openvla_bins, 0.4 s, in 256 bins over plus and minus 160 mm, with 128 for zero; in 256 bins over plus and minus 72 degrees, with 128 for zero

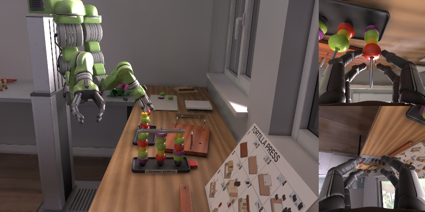R -254 43 1000, 23 88 -41, 93 -8 35, 44, tips 18 -30 147, 18 30 147, -18 30 146, -18 -30 147. L -55 20 1500, 50 81 31, -11 -29 95, 42, tips 19 29 146, 18 -29 146, -18 -21 144, -18 20 144. Base. Camera 585, 2 -96 -29

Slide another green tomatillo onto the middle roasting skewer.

128 128 128 128 128 128 90 128 128 128 128 128 128 128 128 128 128 128 128 97 112 122 128 128 128 105 128 131 129 128 126 129 128 118 130 128 138 130 128 128 128
